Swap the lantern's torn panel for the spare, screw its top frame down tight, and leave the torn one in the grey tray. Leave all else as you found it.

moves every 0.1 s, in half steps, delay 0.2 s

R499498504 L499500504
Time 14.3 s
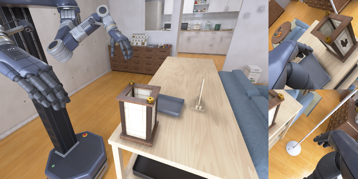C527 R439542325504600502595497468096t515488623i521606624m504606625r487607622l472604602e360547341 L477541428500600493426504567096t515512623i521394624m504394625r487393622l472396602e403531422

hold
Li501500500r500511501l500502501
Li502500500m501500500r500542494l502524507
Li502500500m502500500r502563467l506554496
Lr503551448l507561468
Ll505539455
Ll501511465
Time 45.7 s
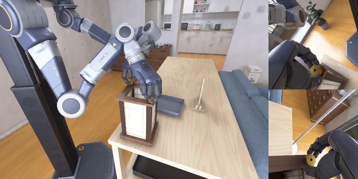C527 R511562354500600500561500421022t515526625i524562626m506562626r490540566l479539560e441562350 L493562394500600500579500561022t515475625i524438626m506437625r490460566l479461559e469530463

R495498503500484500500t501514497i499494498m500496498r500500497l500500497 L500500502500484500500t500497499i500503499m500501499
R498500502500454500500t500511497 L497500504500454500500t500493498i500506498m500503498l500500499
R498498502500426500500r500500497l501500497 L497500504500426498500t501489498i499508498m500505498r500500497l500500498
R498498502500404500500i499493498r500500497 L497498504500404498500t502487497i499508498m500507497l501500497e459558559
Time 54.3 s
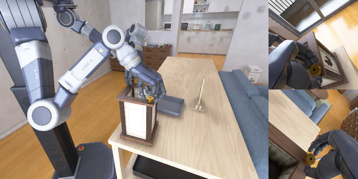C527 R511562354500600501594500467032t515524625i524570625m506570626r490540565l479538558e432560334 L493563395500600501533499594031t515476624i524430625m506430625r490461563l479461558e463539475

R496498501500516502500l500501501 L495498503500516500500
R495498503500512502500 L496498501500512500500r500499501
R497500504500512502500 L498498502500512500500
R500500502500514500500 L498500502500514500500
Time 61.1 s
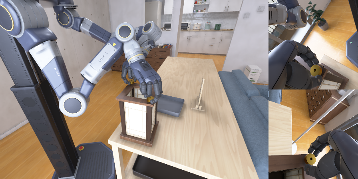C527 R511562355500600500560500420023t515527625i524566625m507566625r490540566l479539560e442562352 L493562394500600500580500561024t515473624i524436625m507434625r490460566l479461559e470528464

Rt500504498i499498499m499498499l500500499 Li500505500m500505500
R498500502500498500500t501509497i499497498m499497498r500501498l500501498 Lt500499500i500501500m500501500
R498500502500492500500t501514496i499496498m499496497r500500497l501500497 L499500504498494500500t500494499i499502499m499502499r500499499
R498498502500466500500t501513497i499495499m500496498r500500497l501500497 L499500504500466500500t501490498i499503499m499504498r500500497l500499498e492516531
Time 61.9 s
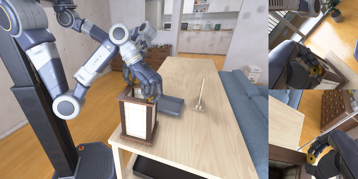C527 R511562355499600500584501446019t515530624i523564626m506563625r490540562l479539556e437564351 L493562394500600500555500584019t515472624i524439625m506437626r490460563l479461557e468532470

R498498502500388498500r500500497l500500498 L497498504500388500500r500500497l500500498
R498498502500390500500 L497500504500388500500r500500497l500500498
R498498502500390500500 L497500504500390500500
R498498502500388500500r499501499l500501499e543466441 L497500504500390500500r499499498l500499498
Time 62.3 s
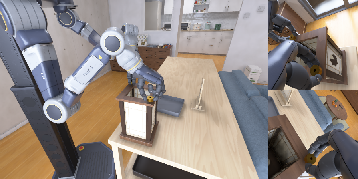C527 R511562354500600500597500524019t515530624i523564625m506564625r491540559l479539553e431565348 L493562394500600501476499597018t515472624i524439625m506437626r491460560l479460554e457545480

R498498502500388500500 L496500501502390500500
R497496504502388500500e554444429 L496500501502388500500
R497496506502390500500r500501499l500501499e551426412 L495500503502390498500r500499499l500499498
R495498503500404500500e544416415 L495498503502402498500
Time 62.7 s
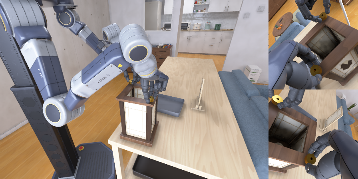C527 R511562354500600499547501588019t515530624i523564625m506564625r490541557l479540552e440558336 L493562394499600499412500548018t515472624i524439626m506437626r490459558l479459552e452551474

R495496503500422500500e539418432 L493498503502420500500
R495490503502456500500r500502499l500501499e526442458 L493492503502454500500r500499499
R495484503502486500500e510468477 L493486503
R495476503e505476483 L493478503
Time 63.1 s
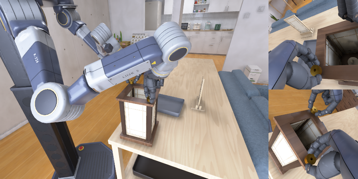C527 R511562354500600499483501599019t514529624i523564625m506563625r490541557l478541551e450541319 L494562394500600499401500483018t515472624i524439626m506437626r490459557l478458551e454548460

R495472503e506474481 L494474501
R498480502e505480487 L496480501
hold
hold
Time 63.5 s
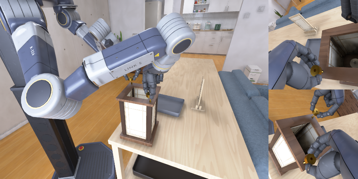C527 R511557355500600500481500598019t514529624i523564625m506563625r490543556l478542551e451535314 L493557394500600500402500481018t515472624i524440625m506438626r490458556l478458551e455546457

L500500502
R502496500500502500500 L501498504500502500500
R526490491500514500500e510474488 L518490522500512500500
R553490479500526500500e519462485 L539488544500526500500
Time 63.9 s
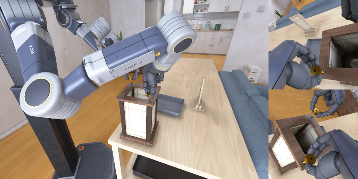C527 R511557354500600500482500598019t514529624i523564625m506563625r490543556l478542551e451534314 L493557394500600500402500482018t515472624i524440625m506438625r490458556l478458551e456546456

R562518475498534500500e513484498 L551516554500538500500
R557556480498538498500e500512510 L551554554500542500500
R537592486500538498500 L532588536498538500500
R516612491500534498500 L509612516498534500500e440544552
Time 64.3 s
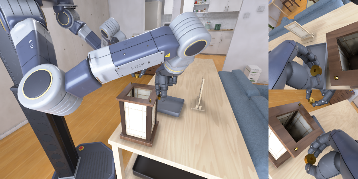C527 R522560350500600500502500600019t514529624i523564625m506563625r490543556l478542551e454530312 L502559403500600500400500503018t515472624i524440625m506438625r490458556l478458551e456547466

R507622495500532498500 L499622504500532498500e440540540
R507622495498532498500 L500622502500530498500t499488497r500499500e442534528
R507622497498532500500 L499624504498530500500e447528521
R508620499500532500500 L501624506498530500500
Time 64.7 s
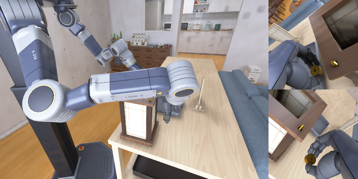C527 R527584348500600501527499596019t514529624i523564625m506563625r490543556l478542551e449539316 L506583407500600501404500528018t515472624i524440625m506438625r490458556l478458551e444556478

R508612501500530498500 L501616506498528500500
R506598499498526498500 L499602504500526500500
R502576498498520498500 L497578504500520498500
R502552500498514498500 L497554504498514498500
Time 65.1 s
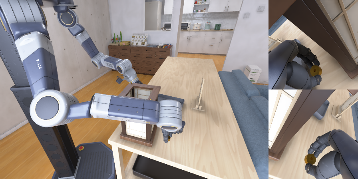C527 R530609347500600500548500587019t514529624i523564625m506563625r490543556l478542551e444548323 L507609408499600500412499548018t514472624i524440625m506438626r490457556l478458551e435561481

R500532500 L498536502
R498520502500502500500t500508498i500496499m500497499 L498522502t501491498i499504498m500505498
R497510504t500503500i500499500m500499500 L498510502500500500500t500497499i500501499m500502499
Rt500499500i500501500m500501500 Lt500501500i500499500m500499500
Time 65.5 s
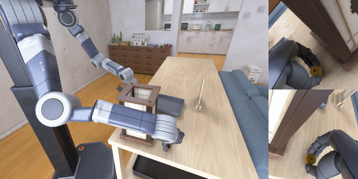C527 R530620346500600500556500583019t514529624i523564625m506563625r490543556l478542551e444552327 L507620408500600500417500556018t514472624i524440625m506438626r490457556l478458551e433561481

Rt500498500i500502500m500502500 L498500502t500502500i500498500m500498500
Rt500497500i500504500m500504500 Lt500503500i500497500m500497500
Rt500496500i500505500m500505500 Lt500504500i500496500m500496500
Rt501493500i500507500m500507500r500498504l501498503 Lt500508500i500488500m500490500r500501502l500502504
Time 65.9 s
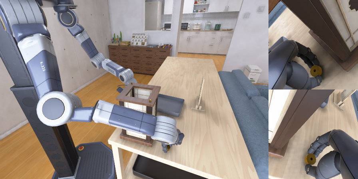C527 R530621347500600500556500583023t514527624i524566625m506565625r490543556l478542551e444552328 L507621408500600500417500556022t514475624i524438625m506436626r490457556l478458551e433561481

Rm500506500r500499504l500499503 Lt501504500m500492500r500502506l500501503
Rr500498507l501498506 Lr500501504l501502506
Rl500499504 L498498502l500501503
Rr500500504 Lr500500502
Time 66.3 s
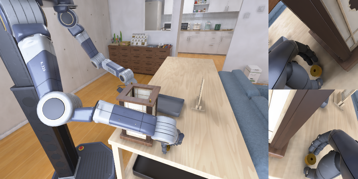C527 R530621347500600500556500583037t515521624i524573625m506573625r490541559l478541553e444552328 L507621408500600500417500556039t514481624i524427625m506427626r490459560l478460554e433561481

Rr500500502l500500502 Ll500500502
Rr500500502
Lr500500502
Rr500500501l501500501 Ll501500502
R498494502r500500501 L498494502t500504500i500496500m500495499r500500502
R498478502 L498468502t500506500i500494500m500494499e509494508
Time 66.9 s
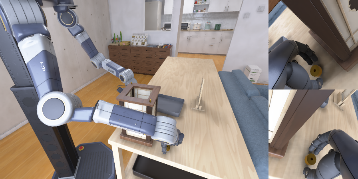C527 R530621347500600500556500583039t515520624i524573625m506573625r490541565l478540558e444552328 L507621408500600500417500556039t515480624i524426625m506426626r490459563l478461558e433561481

R498460502 L498436502m500495500r500501501
R498450500 L498408502500498500500r500501501
R498448502l500499501 L498388502500496500500
R498452502 L500376502500494500500
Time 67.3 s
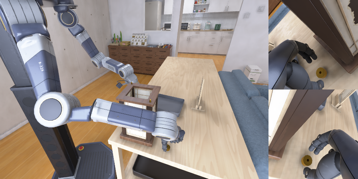C527 R530616347500600500556500583039t515520624i524573625m506573625r490541566l479540559e443551326 L507612408500600500417500556050t515486624i524420625m506421625r490459565l479461559e434561483

R498460502 L500370502500494500500e550472505
R498476502 L498368500500494500500e560464503
L496368499500494502500e566458496
R498498502 L490370490502494502500e568452484
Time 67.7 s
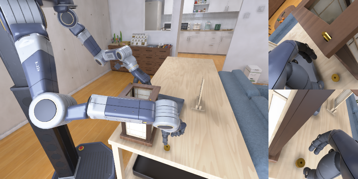C527 R530606346500600500556500583039t515520624i524573625m506573625r490540566l479539560e442551324 L507585408501600500414501552051t515486624i524420625m506420625r490460566l479461559e440557484

L482378476502492500500e568446472
L460412444500490500500e556456449
L438452415500488500500e542468428
L429480401500486500500
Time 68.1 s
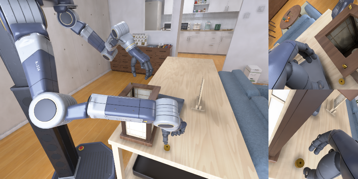C527 R530606347500600500556500583039t515520624i524573625m506573625r490540566l479539560e442550324 L504558404501600500411500546051t515486624i524420625m506420625r490460566l479461559e454547481

L430496404500486500500
L448516431500490500500
L470530462500494500500
L486524487
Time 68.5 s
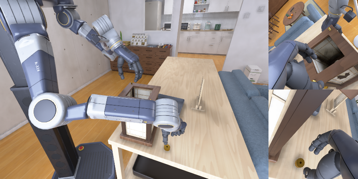C527 R530606346500600500556500583039t515520624i524573625m506573625r490540566l479539560e442551324 L490555383500600500407500538051t515486624i524420625m506420625r490460566l479461559e460542464

hold
L498500502
hold
hold
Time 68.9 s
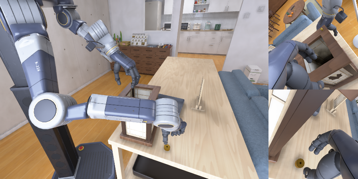C527 R530606347500600500556500583039t515520624i524573625m506573625r490540566l479539560e442551324 L488559380500600500407500536051t515486624i524420625m506420625r490460566l479461559e459543460

hold
hold
L498496502
R498498502
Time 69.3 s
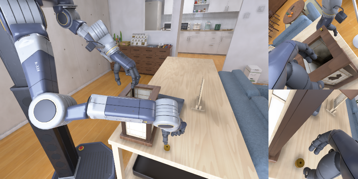C527 R530606346500600500556500583039t515520624i524573625m506573625r490540566l479539560e442551324 L488559380500600500407500536051t515486624i524420625m506420625r490460566l479461559e459543460

hold
hold
L497516504
L497532504
L497538504
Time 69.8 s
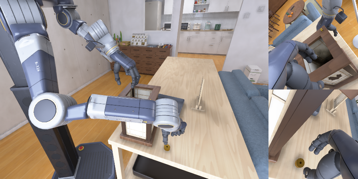C527 R530606346500600500556500583039t515520624i524573625m506573625r490540566l479539560e442551324 L488559380500600500407500536051t515486624i524420625m506420625r490460566l479461559e459543460

L497532504
L498520502
hold
hold
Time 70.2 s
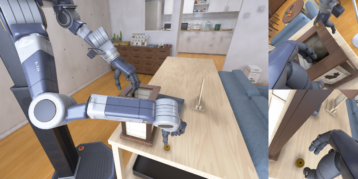C527 R530606346500600500556500583039t515520624i524573625m506573625r490540566l479539560e442551324 L488566380500600500407500536051t515486624i524420625m506420625r490460566l479461559e456547462

Lt500495500i500504500m500504500
Lt500494500i500505500m500505500
Lm500505500
Lt500496500i500504500m500505500
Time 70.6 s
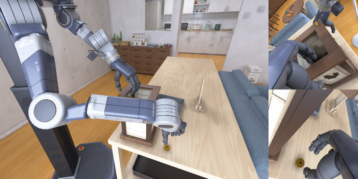C527 R530606346500600500556500583039t515520624i524573625m506573625r490540566l479539560e442551324 L488567380500600500407500536044t515483624i524423625m506423625r490460566l479461559e456547462

Lt500496500i500504500m500505500
Li500504500m500505500
Lt500496500i500504500m500505500
Lt500496500i500504500m500505500
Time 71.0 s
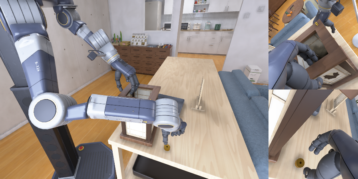C527 R530606346500600500556500583039t515520624i524573625m506573625r490540566l479539560e442551324 L488567380500600500407500536035t515479624i524427625m506429625r490460566l479461559e456547462

Lt500496500i500504500m500505500
Lt500496500i500504500m500501500
Lt500501500i500504500m500500499
Lt500499500i499500500m500502499
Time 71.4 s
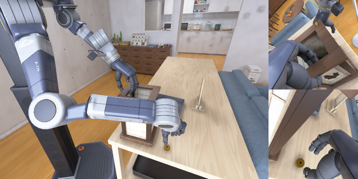C527 R530606346500600500556500583039t515520624i524573625m506573625r490540566l479539560e442551324 L488567380500600500407500536028t515475625i524432625m506433626r490460566l479461559e456547462

Lt501489498i499503499m500507498r500500499l500500499
Lt502479494i499507498m499511497r500500497l500500497
Lt502473491i499511497m499513495
Lr500500497
Li498512497m500514495r500500497l501499498
Ll501499498
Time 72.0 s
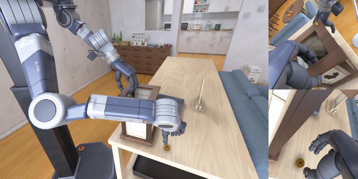C527 R530606346500600500556500583039t515520624i524573625m506573625r490540566l479539560e442551324 L488567380500600500407500536025t515473624i524433625m506434625r490460563l479461557e456547462

Lr500500497l501499498
Lr500500497l500500498
L497498504497500493500
L495494503494500487500r499499498l500500498e497504514
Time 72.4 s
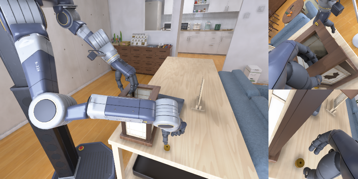C527 R530606346500600500556500583039t515520624i524573625m506573625r490540566l479539560e442551324 L488567380500600500407500536024t515473624i523434625m507434626r491460560l479460554e456547462

L495488503494500487500
L495482503496500489500
L496476501t502476492m499515494r500499499l500499499
L498470502
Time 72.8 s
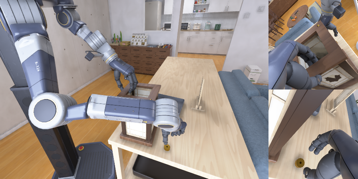C527 R530606346500600500556500583039t515520624i524573625m506573625r490540566l479539560e442551324 L488566380508600497407509536024t515473624i523433625m507434626r490459557l479459552e455548464

L500462502501500504500
R498492502t500504500i500496500m500497500 L501460504502500509500i499512496r500499499
R498460502500502500500t500505500m500496500 L508466524502500509500
R498424502i500496500m500496500e500484480 L516474548503500507500
